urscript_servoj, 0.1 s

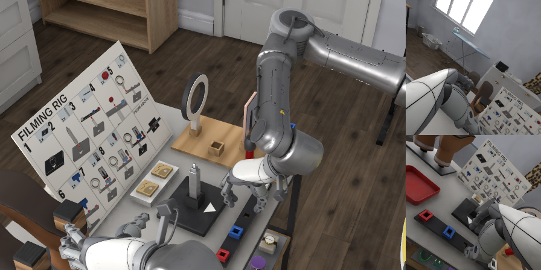R joints 95 32 -79 118 -117 100 -72, 477 -5 72, -1 -8 -100, 99 -11 0, 43, tips 14 21 134, 25 81 136, 7 81 135, -11 43 71. L joints 23 84 5 104 -91 51 -97, 617 348 330, 45 -78 -43, -83 -54 12, 104, tips 9 10 133, 25 -112 135, 6 -113 135, -11 -113 131. Torso joints 526. Base. Camera 249 893 1072, 26 -71 -65, -94 -34 0
servoj([1.6575, 0.5514, -1.3743, 2.0533, -2.0497, 1.7490, -1.2545]) # right
rq_move(149) # right
set_thumb([0.014, 0.021, 0.134]) # right
set_index([0.025, 0.081, 0.136]) # right
set_middle([0.007, 0.081, 0.135]) # right
set_ring([-0.011, 0.043, 0.071]) # right
servoj([0.4002, 1.4666, 0.0823, 1.8086, -1.5819, 0.8918, -1.6857]) # left
rq_move(0) # left
set_thumb([0.009, 0.010, 0.133]) # left
set_index([0.025, -0.112, 0.135]) # left
set_middle([0.006, -0.113, 0.135]) # left
set_ring([-0.011, -0.113, 0.131]) # left
set_torso([0.526])
set_base([0.000, 0.000, 0.0000])

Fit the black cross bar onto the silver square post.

servoj([1.6484, 0.5454, -1.3827, 2.0521, -2.0629, 1.7454, -1.2496]) # right
rq_move(148) # right
set_thumb([0.013, 0.020, 0.134]) # right
set_ring([-0.011, 0.044, 0.071]) # right
set_base([0.000, 0.000, -0.0003])
